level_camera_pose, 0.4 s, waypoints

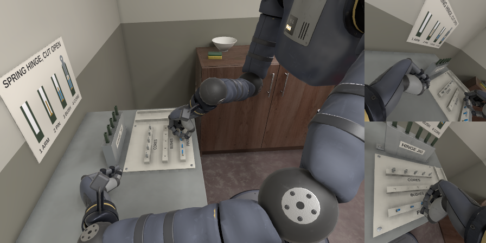R -20 476 579, 0 100 0, -80 0 60, 0, tips 17 40 106, 20 51 108, 7 44 68, -10 41 61, -22 40 55. L -185 431 395, 31 34 89, 94 0 -33, 0, tips 14 -39 123, 22 -48 125, 4 -49 125, -12 -51 122, -28 -53 110. Base. Camera 499, -2 58 81, 100 3 0
R495619395500600500420500560000t500500500i500500500m500500500r500500500l500500500 L454608349531534589594500467000t500500500i500500500m500500500r500500500l500500500 B500500500

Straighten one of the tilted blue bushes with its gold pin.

R495620394t500502499i500499499l501500501 Lt501497500i500497500m500500499
